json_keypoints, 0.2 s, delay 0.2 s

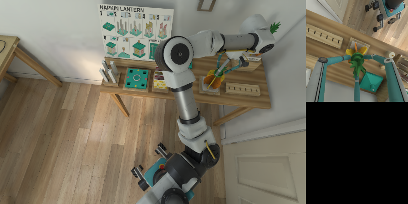R 285 -638 183, 0 1 -100, 83 56 1, 46, tips 0 -30 199, 25 15 199, -25 14 199. Base. Camera 192 -45 894, 27 -23 -93, -66 -75 0
{"arm": {"points": [284.6, -638.9, 303.1, 257.4, -656.1, 182.9, 311.9, -619.1, 183.3], "thumb": [0.0, -29.8, 199.1], "index": [25.1, 14.9, 199.5], "middle": [-25.2, 14.4, 199.4]}, "base": [0.0, 0.0, 0.000]}

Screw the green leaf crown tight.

{"arm": {"points": [285.4, -638.0, 302.8, 260.8, -654.0, 182.7, 309.6, -619.5, 183.0], "thumb": [0.0, -24.8, 199.1], "index": [20.1, 11.9, 199.5], "middle": [-20.2, 11.4, 199.4]}, "base": [0.0, 0.1, 0.000]}
